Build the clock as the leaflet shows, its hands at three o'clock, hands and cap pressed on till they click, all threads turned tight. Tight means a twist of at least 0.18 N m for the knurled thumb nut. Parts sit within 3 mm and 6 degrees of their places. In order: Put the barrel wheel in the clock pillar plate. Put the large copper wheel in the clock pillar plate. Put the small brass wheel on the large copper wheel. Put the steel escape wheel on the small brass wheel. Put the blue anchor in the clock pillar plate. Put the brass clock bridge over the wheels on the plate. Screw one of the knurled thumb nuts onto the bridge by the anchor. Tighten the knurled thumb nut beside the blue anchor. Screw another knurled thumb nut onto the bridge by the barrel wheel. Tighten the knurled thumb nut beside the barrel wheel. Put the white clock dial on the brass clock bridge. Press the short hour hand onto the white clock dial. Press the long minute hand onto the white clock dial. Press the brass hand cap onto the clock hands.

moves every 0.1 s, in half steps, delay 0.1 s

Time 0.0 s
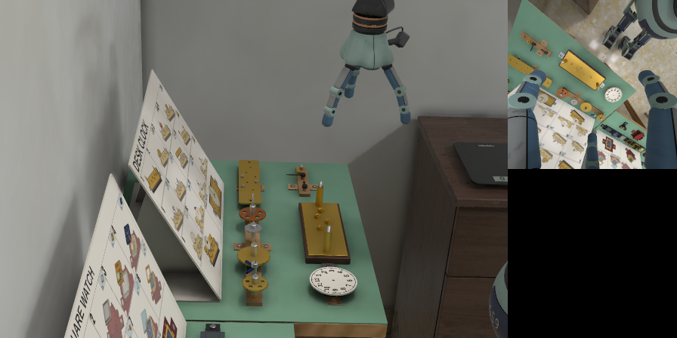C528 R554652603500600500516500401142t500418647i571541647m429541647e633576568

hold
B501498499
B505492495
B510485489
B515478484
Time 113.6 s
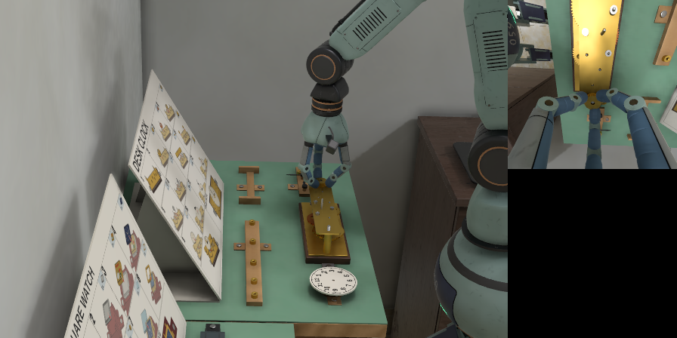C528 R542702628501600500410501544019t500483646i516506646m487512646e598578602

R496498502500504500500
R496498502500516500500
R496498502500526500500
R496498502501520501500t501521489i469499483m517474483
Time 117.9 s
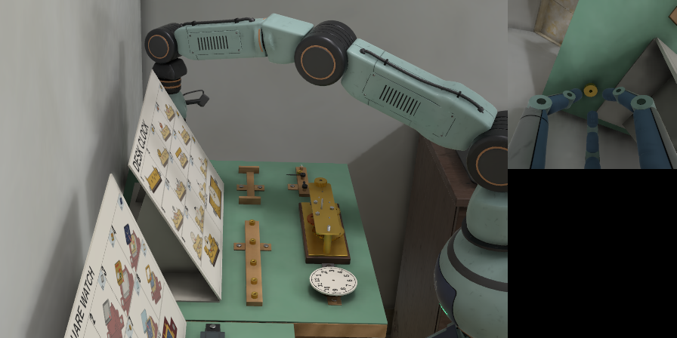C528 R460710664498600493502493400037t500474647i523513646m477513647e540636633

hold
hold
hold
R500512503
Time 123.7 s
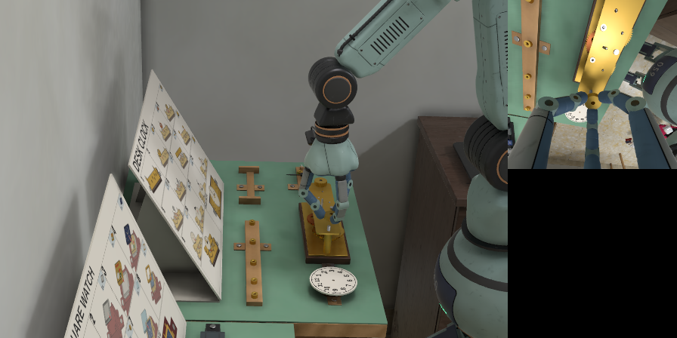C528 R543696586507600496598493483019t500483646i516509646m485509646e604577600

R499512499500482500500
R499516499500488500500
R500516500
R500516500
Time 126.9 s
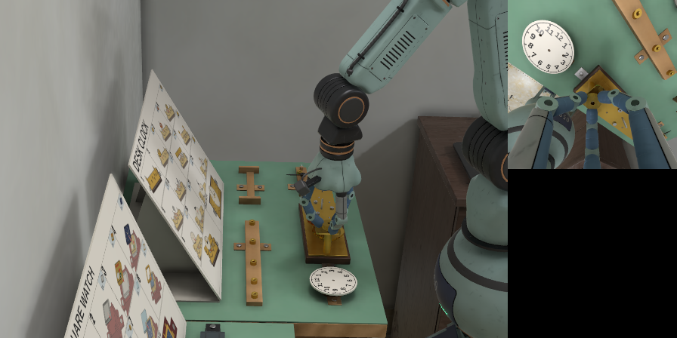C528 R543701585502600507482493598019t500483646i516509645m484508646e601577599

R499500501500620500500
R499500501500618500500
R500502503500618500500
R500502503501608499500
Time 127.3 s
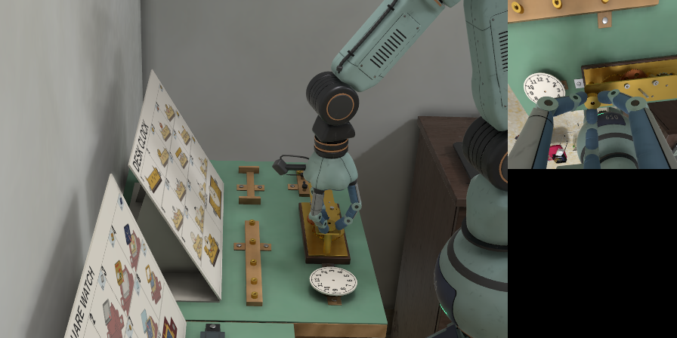C528 R543701585507600503566493575019t500483646i516509645m484508646e599578599

R500500500501568499500
R500500500500524500500
hold
hold
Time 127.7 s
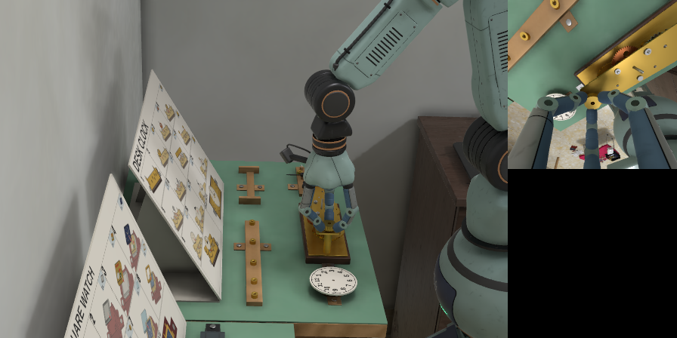C528 R543701585508600500591493542019t500483646i516509645m484508646e599578599

hold
R501502501501496499500t500512494i485491492m515492492
R501502501500484500500t500504498i495497498m505497498
R503502500500444500500t500499500i501500500m499501500
R503502500501404501500t500497500i503501500m498502500
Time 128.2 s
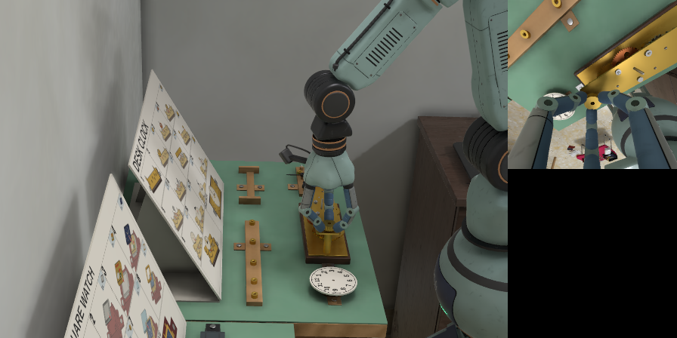C528 R543701586508600501588493547020t500482646i516509646m484508646e599578599

R501502499500386500500t500496500i505502500m496503500
R500500500500382500500t500495500i506503500m495504500
R500500500499384501500t500495500
R501500501497382500500t500497500i502501500
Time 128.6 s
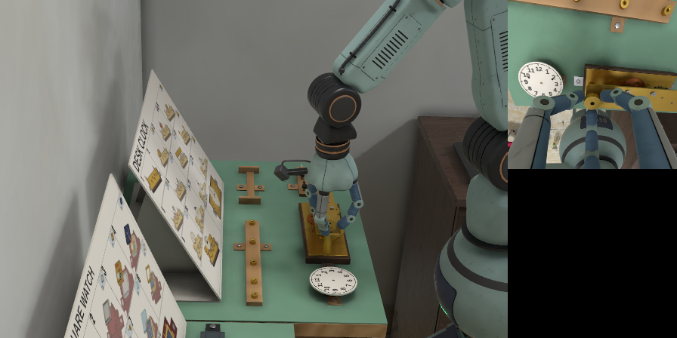C528 R543702586505600506528493596030t500477646i520511646m480510646e599577599

R501500501497382500500i500500501
R500500500497384500500i500500501
R500500500497382500500
R500500500499380499500
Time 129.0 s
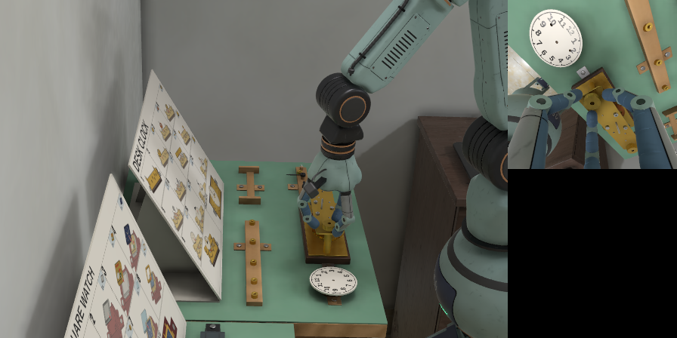C528 R543702586499600505444495583035t500474646i522513646m477512646e602577599

R500500500499384499500
R500500500499380499500
R500500500499382499500
R500500500500382497500
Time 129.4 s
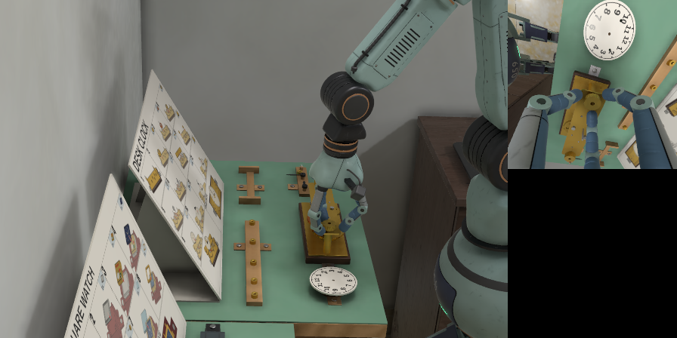C528 R543702586496600502400496507036t500474646i522513647m477512646e604576600

R500500500500380497500
R500500500501382499500
R500500500501380499500
R500500500501380499500
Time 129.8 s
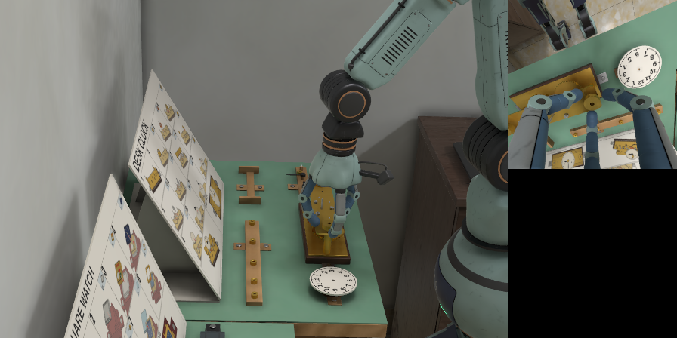C528 R543702585498600499431498428036t500474646i522513647m477512646e604576600

R499500501501380499500
R499500501501382499500
R500500500503382500500
R501500499501384501500
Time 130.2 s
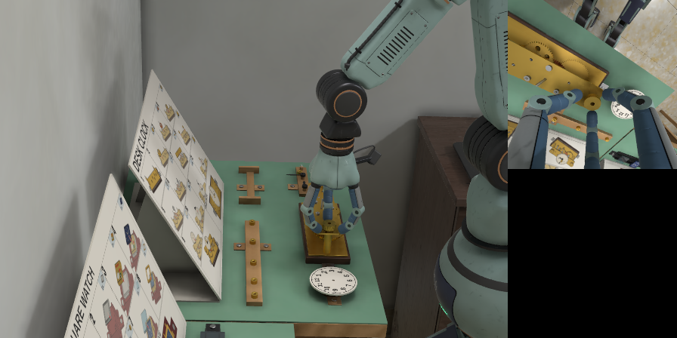C528 R543702586500600499514499401036t500474646i522513647m477512646e603577600

R501500499501380501500
R500500500501382501500
R500500500500382500500
R500500500500390500500
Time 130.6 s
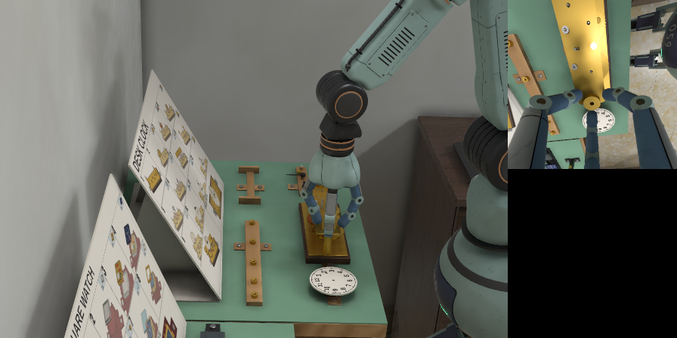C528 R543702586500600500585500448036t500474646i522513647m477512646e603577600

R500504500500430500500
R500508500500474500500
hold
hold
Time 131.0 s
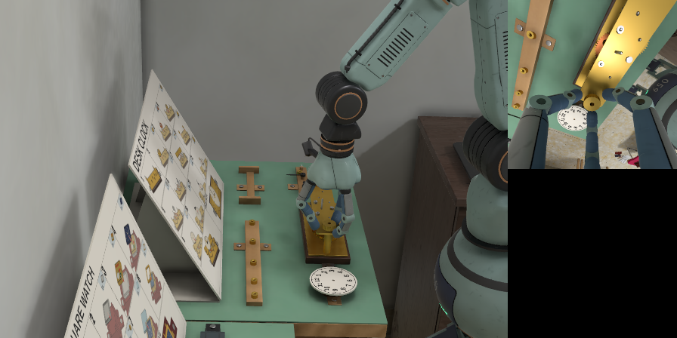C528 R543702586500600500600500499035t500474646i522513646m477512646e602577599

hold
R499500499t500504500i496498500m504498500
R499496499
Rt500504500i496497500m504498500
R500498500500510500500t500504500i496497500m504498500
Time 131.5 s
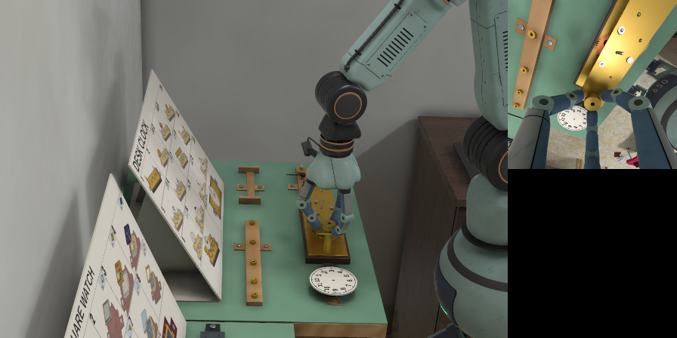C528 R543702585500600500600500499029t500478646i519511646m480511646e602577599

R500500500500550500500t500504500i496498500m504498500
R500500500500594500500t500504500i498499500m504498500
R500500500500614500500t500499500m501500500
R500500500500620500500t500506497i490495495m508495496
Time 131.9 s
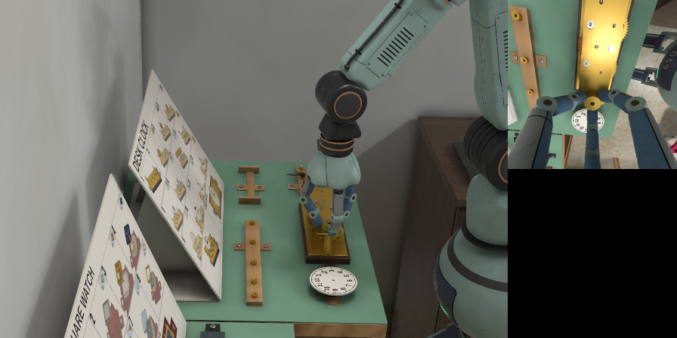C528 R543702585500600500589500454023t500481647i517510647m484510647e602577599

R500500500500620500500t500512494i482491490m515490491
R500500500500618500500t500517492i478488487m520487487
R500500500500620500500
R500498500500618500500
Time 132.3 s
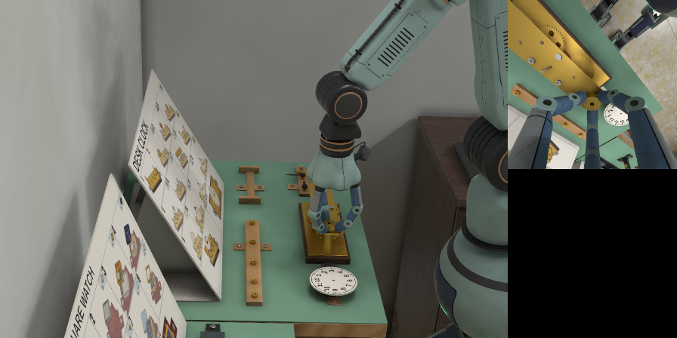C528 R543702585500600500519500402020t500482646i516508646m485509646e602577599

R500498500500620500500i480489488
R500498500500620500500
R500498500500620500500
R500498500500618500500
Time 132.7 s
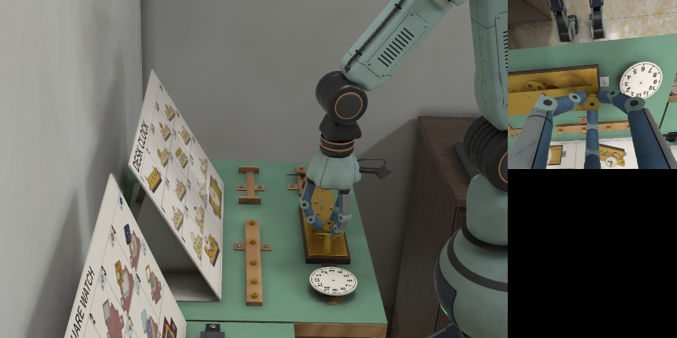C528 R543702585500600500435500424020t500482646i515508646m485509646e602577599

R500498500500618500500
R500498500500618500500
R500498500500620500500
R500498500500618500500
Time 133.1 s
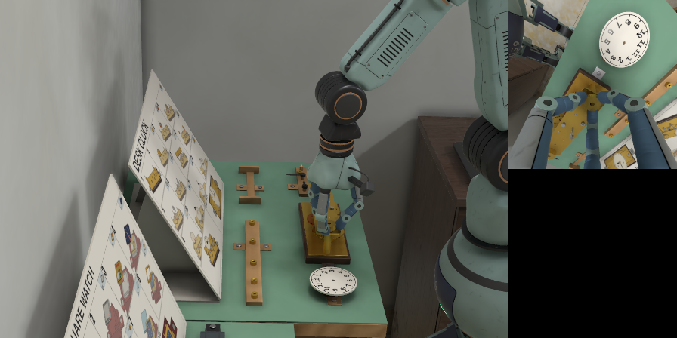C528 R543702585500600500400500503020t500482646i515508646m485509646e602577599

R500498500500618500500
R500498500500618500500
R500498500500620500500
R500498500500620500500
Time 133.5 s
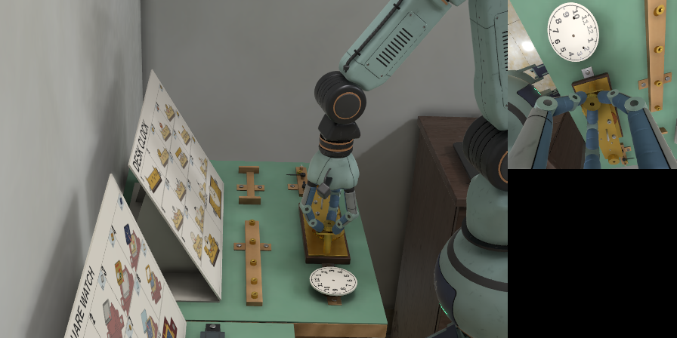C528 R543702586501600500440500580020t500482646i515508646m485509646e602577599

R500498500501618501500
R500498500501620501500m519487488
R500498500500618500500
R500498500500618500500
